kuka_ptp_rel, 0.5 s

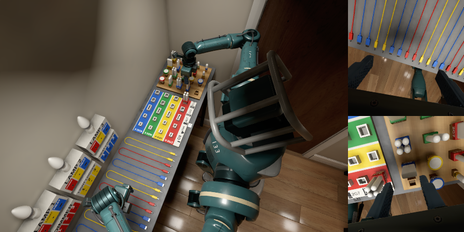R joints 101 92 -100 123 90 -91 37, 324 -403 143, 0 0 -100, -11 -99 0, 48. L joints -27 125 29 114 118 -76 37, 394 313 234, 0 0 -100, 0 -100 0, 110. Torso joints 422. Base. Camera 169 322 1045, 16 -46 -87, -96 -27 -4

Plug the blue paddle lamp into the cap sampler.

R: PTP_REL {A1 0.10, A2 0.51, A3 -0.87, A4 -0.71, A5 -0.51, A6 0.61, A7 -1.21}
L: PTP_REL {A1 0.08, A2 0.06, A3 0.07, A4 -0.03, A5 0.11, A6 -0.11, A7 0.01}
SET_torso({t1 -0.8})
